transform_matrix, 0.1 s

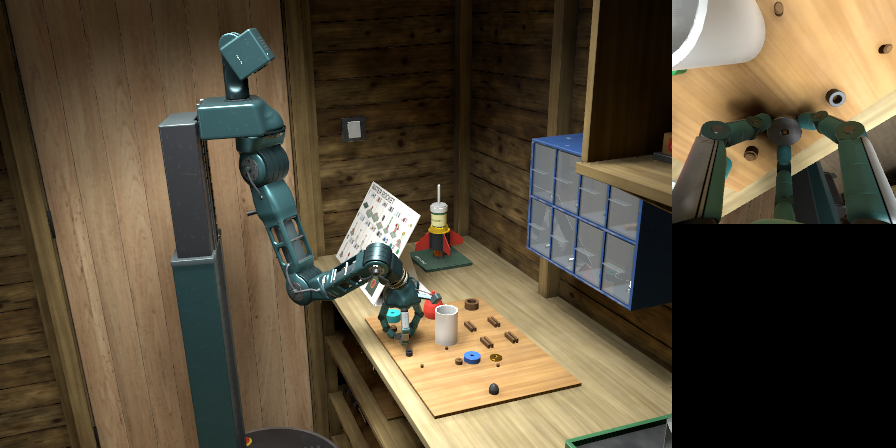R 403 -200 828, 0 0 -100, -89 -46 0, 37, tips 0 -26 152, 24 14 153, -24 14 152. Base. Camera 139 -1608 1627, 7 94 -32, 99 -9 -5
matrix: 0.464 -0.886 -0.003 0.403 -0.886 -0.464 -0.001 -0.200 0.000 0.004 -1.000 0.828; gripper: 0.037; thumb: 0.000 -0.026 0.152; index: 0.024 0.014 0.153; middle: -0.024 0.014 0.152
base: 0.000 0.000 0.000

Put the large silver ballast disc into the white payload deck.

matrix: 0.460 -0.888 0.001 0.406 -0.888 -0.460 -0.001 -0.200 0.002 0.000 -1.000 0.845; gripper: 0.022; thumb: 0.000 -0.020 0.151; index: 0.016 0.010 0.150; middle: -0.017 0.010 0.150
base: 0.000 0.000 -0.001
